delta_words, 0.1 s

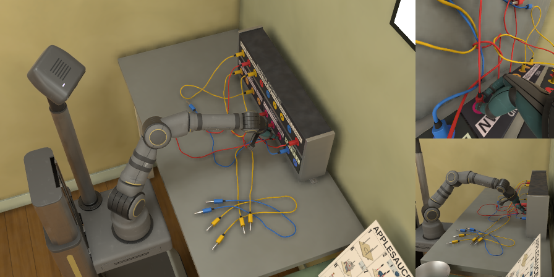R 215 1517 1267, 77 64 -1, -34 42 84, 1, tips 13 30 104, 14 50 105, 6 38 53. Base. Camera 1580, -2 77 64, 100 2 0

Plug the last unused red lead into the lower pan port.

R left 3 near 1 tipaway 0 close 1t503527487i504473486m500500501 B500500500
